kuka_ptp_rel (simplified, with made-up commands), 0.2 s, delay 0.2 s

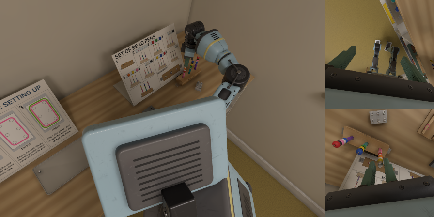R joints 103 132 -73 78 -77 94 -45, 62 -778 941, 0 0 -100, 12 99 0, 21. L joints 152 38 -78 124 125 -100 92, 340 135 1044, 0 0 -100, 0 -100 0, 110. Torso joints 309. Base. Camera 217 66 1741, -4 -55 -83, -100 -5 8

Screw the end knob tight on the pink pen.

R: PTP_REL {A1 0.68, A2 -0.05, A3 -0.03, A4 0.08, A5 -0.52, A6 0.39, A7 -21.92}
L: PTP_REL {A1 -0.02, A2 0.05, A3 0.01, A4 0.04, A5 -0.01, A6 0.01, A7 -0.02}
